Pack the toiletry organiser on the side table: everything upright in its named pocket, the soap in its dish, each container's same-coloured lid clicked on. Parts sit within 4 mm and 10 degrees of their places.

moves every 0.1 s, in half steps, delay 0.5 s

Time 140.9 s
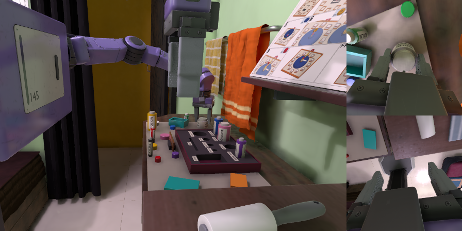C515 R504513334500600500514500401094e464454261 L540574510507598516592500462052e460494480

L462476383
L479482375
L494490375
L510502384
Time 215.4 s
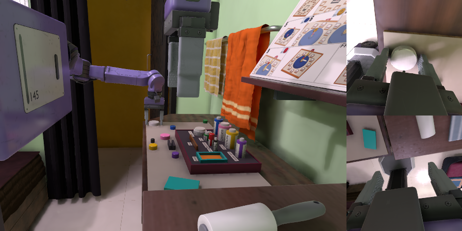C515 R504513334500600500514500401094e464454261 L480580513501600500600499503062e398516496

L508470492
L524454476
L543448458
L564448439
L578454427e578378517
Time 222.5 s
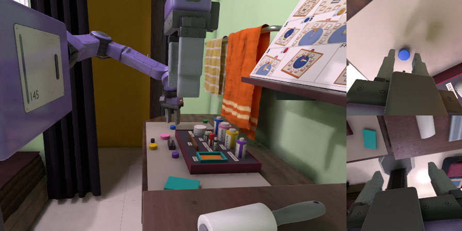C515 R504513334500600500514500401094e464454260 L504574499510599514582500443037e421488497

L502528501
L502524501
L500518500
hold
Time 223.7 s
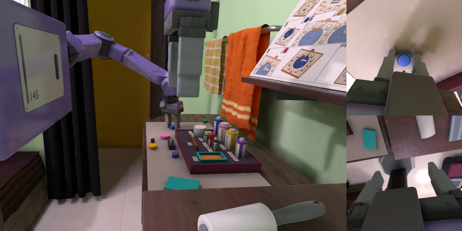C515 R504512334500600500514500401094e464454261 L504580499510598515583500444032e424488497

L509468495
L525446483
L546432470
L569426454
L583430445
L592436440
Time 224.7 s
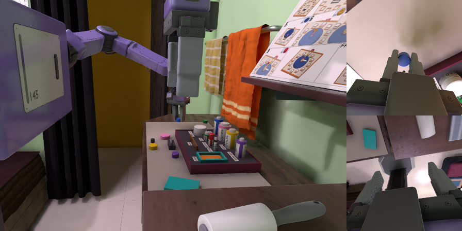C515 R504512334500600500514500401094e464454261 L513567494510598515583500444025e428483495

L599458435
L590472439
L577486449
L553506464
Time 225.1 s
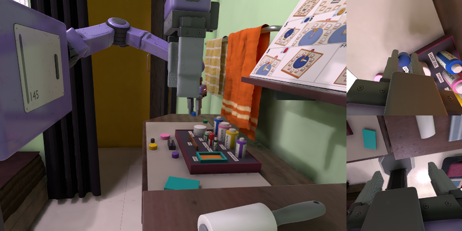C515 R504513334500600500514500401094e464454261 L527559485509598515583501444025e443476487

L530520481
L514520493
hold
hold
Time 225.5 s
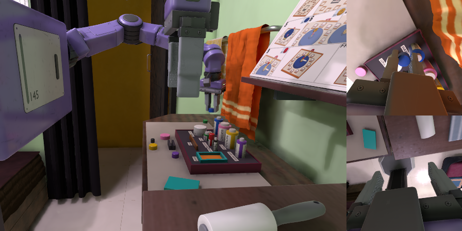C515 R504513334500600500514500401094e464454261 L544551474509598515583501444025e458474475

hold
hold
hold
L497500501
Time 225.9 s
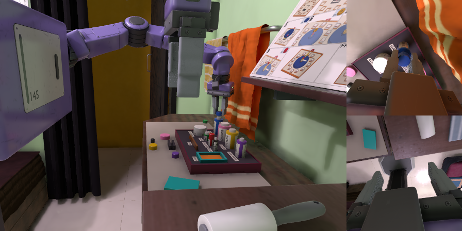C515 R504513334500600500514500401094e464454261 L551553469510598515583500444025e465477469

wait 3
L500504500
L501508498
L499514497
L499518497
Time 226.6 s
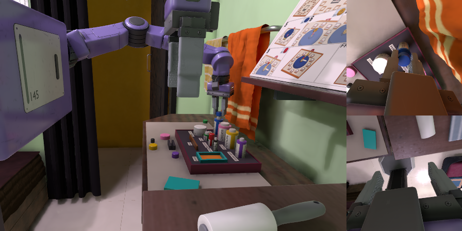C515 R504513334500600500514500401094e464454261 L551554469510598515583500444025e465477470

L500526500
L499532502
L499536502
L498544504
L500546504
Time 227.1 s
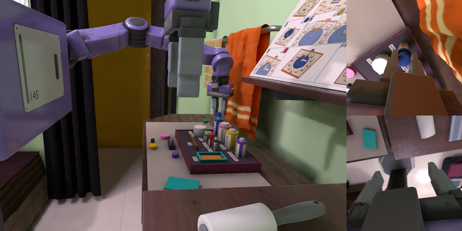C515 R504513334500600500514500401094e464454261 L551554469510598515583500444025e465478469

hold
L500530504
L501514503
L501502503
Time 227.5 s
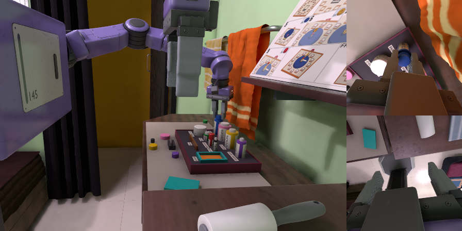C515 R504512334500600500514500401094e464454261 L551557469511598515583500444025e466479470

L502494501
L500492500
hold
hold
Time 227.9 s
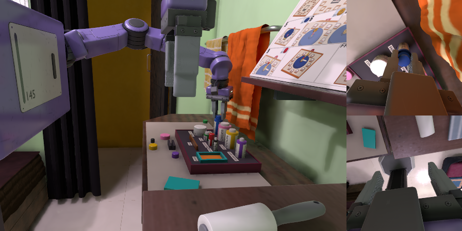C515 R503512334501600500514500401094e464454260 L551557469511598515583499444025e466480469

hold
hold
hold
L500502500
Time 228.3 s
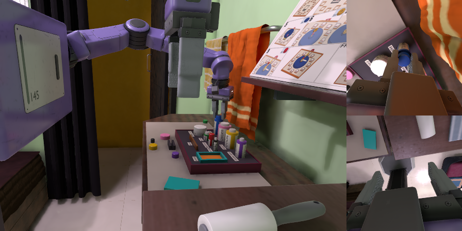C515 R504513334500600500514500401094e464454261 L551557469510598515583500444025e465479470

L500506500500500500510
L500506500500500500508
hold
hold
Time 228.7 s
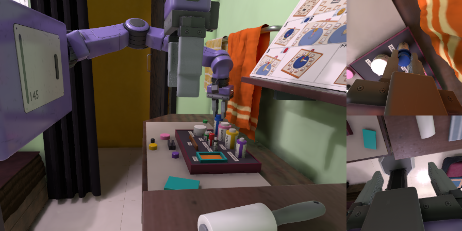C515 R504512334500600500514500401094e464454261 L551556469510598515583500444025e465479470

L500498500
L500484500
L499470502
L498460514501500498500
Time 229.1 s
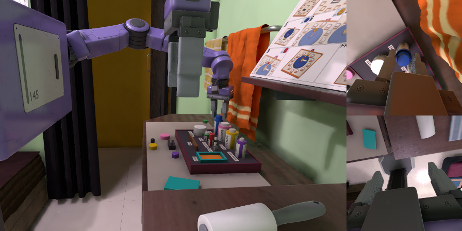C515 R504512334500600500514500401094e464454261 L551557469510598515583500444034e465479470

L497460531503500497500
L496472564507500494500
L496488592510500493500
L495504614513500490500
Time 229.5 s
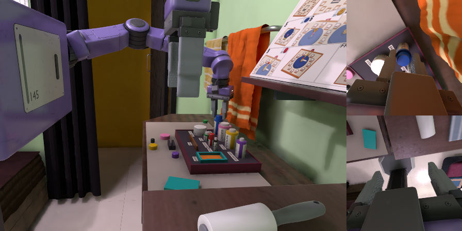C515 R504513334500600500514500401094e464454261 L551556469510598515583500444033e465479470

L496516623515500491503
L494524627516500489500
L494528627516500489500
L493530624516500489500
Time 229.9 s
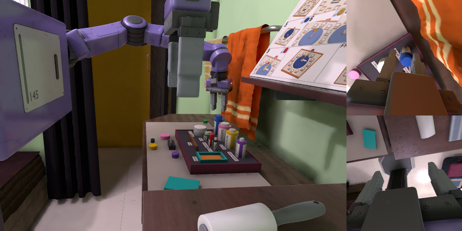C515 R504512334500600500514500401094e464454261 L551550473511598516583500444033e463476471

L493534624515500491500
L494540622515500491500
L495548616513500490500
L496558603513500490500
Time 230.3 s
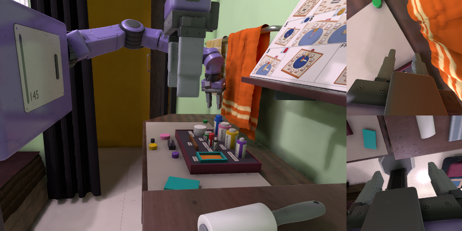C515 R504512334500600500514500401094e464454260 L550553496517595525583500444036e459479476

L497566586510500491500
L499564556
L500554529504500495500
L500534509
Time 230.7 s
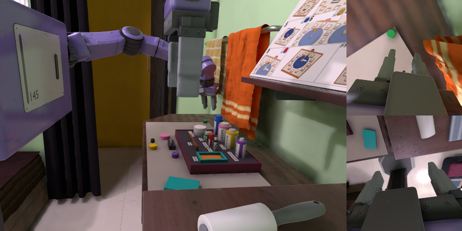C515 R504512334500600500514500401094e464454260 L549558515522592532583500444036e458485480

L499516502
L500504500
hold
hold
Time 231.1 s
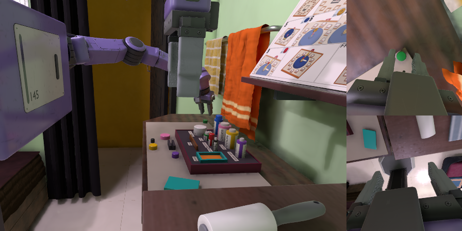C515 R504512334500600500514500401094e464454260 L548569531526589537583500444036e459495480

hold
hold
hold
hold
L501500498
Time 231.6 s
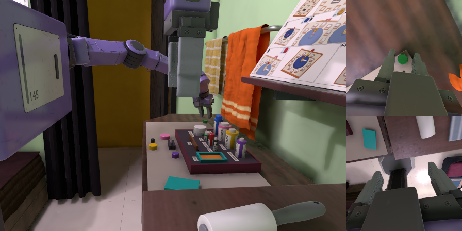C515 R504512334500600500514500401094e464454261 L548572532527588538583499444036e460497480

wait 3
L497508501502500501500
L497518501
L497526501
L499528502
L500524500
L500520500
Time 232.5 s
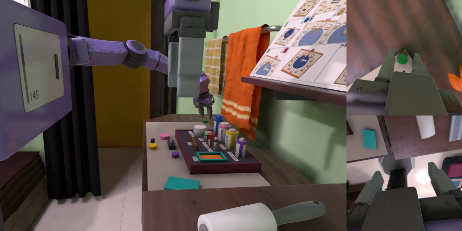C515 R504513334500600500514500401094e464454261 L548573532527588538583499444036e460497480

hold
hold
hold
L500500500500500500464
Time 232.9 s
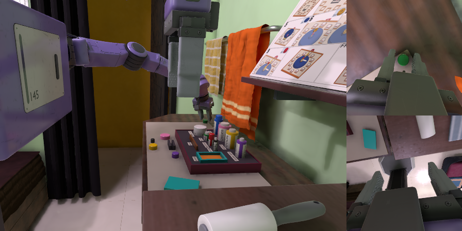C515 R504513334500600500514500401094e464454261 L548577532526588539583500444036e461500479

hold
hold
hold
L500496500
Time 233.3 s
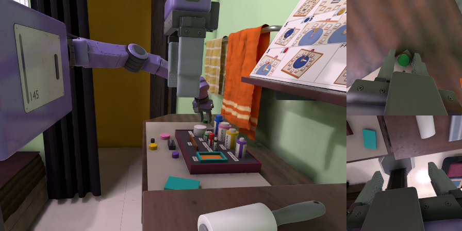C515 R504513334500600500514500401094e464454261 L548579532526588539583500444036e461501478

L499484497500502500500
L493470490
L481456470500508500500
L469448442499514502500
L459450414499520502500
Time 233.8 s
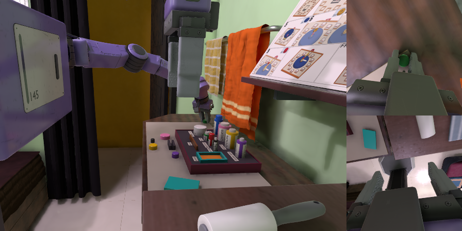C515 R504513334500600500514500401094e464454261 L548579532526588539583500444023e461501478

L457456395499524502500
L458464383500526500500e436438526
L464468379500526500500e446450518
L470472375499526502500e458460510
